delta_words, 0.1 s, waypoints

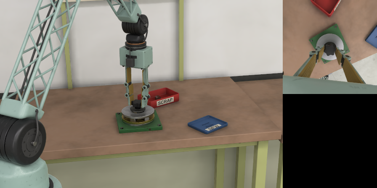R -39 763 1907, 0 100 0, 87 0 -49, 52. Base. Camera 871, -1 36 93, 100 3 0

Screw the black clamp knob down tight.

R right 0 cw 29 close 4 B500500499
